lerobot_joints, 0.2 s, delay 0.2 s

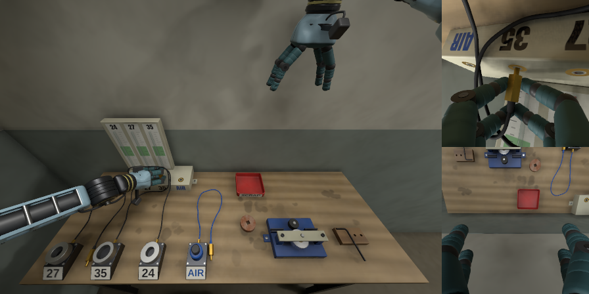R joints 139 14 -132 43 -40 110 109, 532 -203 457, 0 0 -100, 0 100 0, 112, tips 19 -66 131, 19 66 131, -19 66 131, -19 -66 131. L joints 62 78 -88 116 -144 17 146, 541 252 87, 74 -39 -55, 35 92 -19, 8, tips 18 11 130, 19 -13 131, -19 -5 128, -19 3 128. Torso joints 723. Base. Camera 138 0 582, 75 -1 -66, -1 -100 0
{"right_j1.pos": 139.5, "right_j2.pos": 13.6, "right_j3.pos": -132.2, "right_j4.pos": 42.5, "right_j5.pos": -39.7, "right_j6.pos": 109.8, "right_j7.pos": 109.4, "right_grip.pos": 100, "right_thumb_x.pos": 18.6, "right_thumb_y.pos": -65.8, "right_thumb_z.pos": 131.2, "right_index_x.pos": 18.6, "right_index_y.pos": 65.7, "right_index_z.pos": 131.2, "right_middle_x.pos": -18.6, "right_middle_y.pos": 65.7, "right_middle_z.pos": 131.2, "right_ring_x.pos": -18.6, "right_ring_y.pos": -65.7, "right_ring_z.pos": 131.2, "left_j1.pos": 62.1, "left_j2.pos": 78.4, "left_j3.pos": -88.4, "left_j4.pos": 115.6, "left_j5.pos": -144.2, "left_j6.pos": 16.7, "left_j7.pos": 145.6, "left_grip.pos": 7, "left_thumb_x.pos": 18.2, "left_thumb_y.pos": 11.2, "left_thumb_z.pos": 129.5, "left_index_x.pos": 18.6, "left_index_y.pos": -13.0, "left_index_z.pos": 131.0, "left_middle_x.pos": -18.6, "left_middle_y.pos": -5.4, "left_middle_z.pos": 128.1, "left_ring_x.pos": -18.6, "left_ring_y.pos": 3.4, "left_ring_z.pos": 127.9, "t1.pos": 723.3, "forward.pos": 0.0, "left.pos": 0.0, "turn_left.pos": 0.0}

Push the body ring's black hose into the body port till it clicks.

{"right_j1.pos": 139.4, "right_j2.pos": 13.5, "right_j3.pos": -132.2, "right_j4.pos": 42.3, "right_j5.pos": -39.7, "right_j6.pos": 109.9, "right_j7.pos": 109.3, "right_grip.pos": 100, "right_thumb_x.pos": 18.6, "right_thumb_y.pos": -65.8, "right_thumb_z.pos": 131.2, "right_index_x.pos": 18.6, "right_index_y.pos": 65.7, "right_index_z.pos": 131.2, "right_middle_x.pos": -18.6, "right_middle_y.pos": 65.7, "right_middle_z.pos": 131.2, "right_ring_x.pos": -18.6, "right_ring_y.pos": -65.7, "right_ring_z.pos": 131.2, "left_j1.pos": 61.5, "left_j2.pos": 78.2, "left_j3.pos": -88.3, "left_j4.pos": 115.3, "left_j5.pos": -144.9, "left_j6.pos": 16.4, "left_j7.pos": 146.2, "left_grip.pos": 0, "left_thumb_x.pos": 18.2, "left_thumb_y.pos": -26.4, "left_thumb_z.pos": 100.5, "left_index_x.pos": 18.6, "left_index_y.pos": 37.8, "left_index_z.pos": 78.1, "left_middle_x.pos": -18.6, "left_middle_y.pos": 36.9, "left_middle_z.pos": 82.5, "left_ring_x.pos": -18.6, "left_ring_y.pos": -37.6, "left_ring_z.pos": 81.3, "t1.pos": 723.1, "forward.pos": 0.0, "left.pos": 0.0, "turn_left.pos": 0.0}
